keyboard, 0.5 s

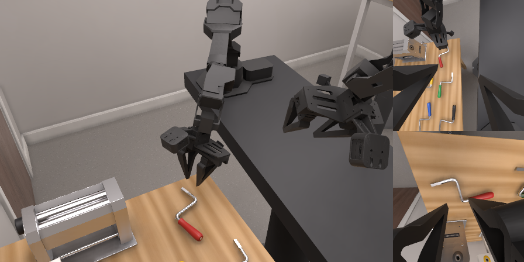R -13 603 583, -21 94 -26, 70 -4 -72, 34. L 189 387 488, -39 84 38, 92 33 20, 66. Camera 1511, 0 62 79, 100 1 0

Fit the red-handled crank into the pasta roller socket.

R> a8 f43 s15 k1 e1 j2 x4
